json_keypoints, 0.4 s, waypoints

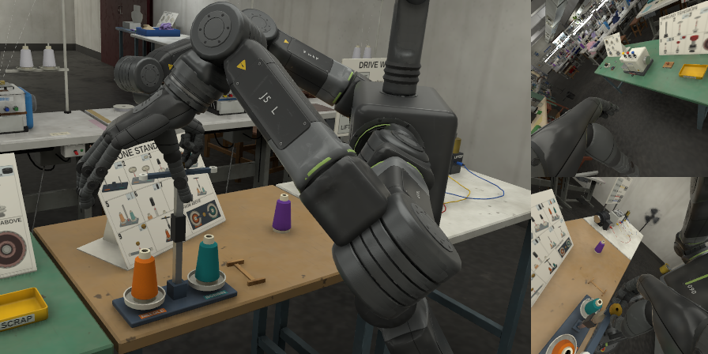R 421 -45 340, 0 -1 -100, -65 -76 1, 16, tips 14 31 124, 25 62 126, 7 62 125, -10 42 56, -22 42 51. L 333 433 452, 0 -1 -100, -96 -29 1, 96, tips 15 12 123, 21 -106 124, 4 -106 125, -13 -107 122, -28 -104 102. Base. Camera 93 1070 711, 12 -94 -32, -99 -15 7
{"right": {"points": [421.0, -44.4, 459.9, 432.9, -32.0, 339.8, 409.6, -59.0, 340.0], "thumb": [14.3, 31.3, 124.1], "index": [24.8, 62.0, 125.6], "middle": [6.6, 62.0, 125.3], "ring": [-9.9, 42.4, 55.8], "little": [-21.9, 41.6, 51.1]}, "left": {"points": [333.0, 433.9, 571.8, 277.1, 416.0, 452.2, 388.0, 450.2, 451.5], "thumb": [15.0, 12.0, 123.1], "index": [21.1, -105.7, 124.2], "middle": [4.0, -106.2, 125.3], "ring": [-12.5, -106.9, 121.5], "little": [-28.1, -104.4, 102.2]}, "base": [0.0, 0.0, 0.000]}

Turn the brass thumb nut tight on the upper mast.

{"right": {"points": [421.8, -46.1, 459.3, 431.7, -47.2, 339.3, 410.9, -46.2, 339.4], "thumb": [18.3, 48.3, 119.1], "index": [21.8, 52.0, 122.6], "middle": [6.0, 53.3, 121.3], "ring": [-9.9, 43.5, 55.8], "little": [-21.2, 40.8, 51.9]}, "left": {"points": [332.9, 433.9, 572.0, 277.1, 415.9, 452.3, 387.9, 450.1, 451.6]}, "base": [-0.1, 0.0, 0.000]}
